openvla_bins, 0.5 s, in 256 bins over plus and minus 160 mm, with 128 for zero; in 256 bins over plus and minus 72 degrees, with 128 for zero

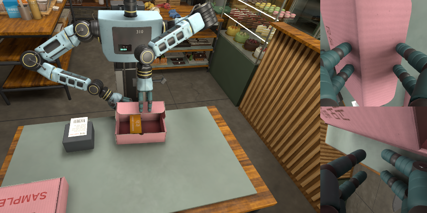R -159 26 1031, 77 56 31, -63 76 17, 20, tips 19 -18 131, 19 18 131, -19 18 131, -19 -18 131. L -69 -8 839, -4 87 49, 14 49 -86, 60, tips 19 38 131, 19 -38 131, -19 -38 131, -19 39 131. Base. Camera 776, 7 -74 -67

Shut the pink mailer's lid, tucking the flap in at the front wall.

128 128 128 128 128 128 46 128 128 128 128 128 128 128 128 128 128 128 128 128 164 132 163 127 133 135 128 128 128 128 128 128 128 128 128 128 128 128 128 128 128
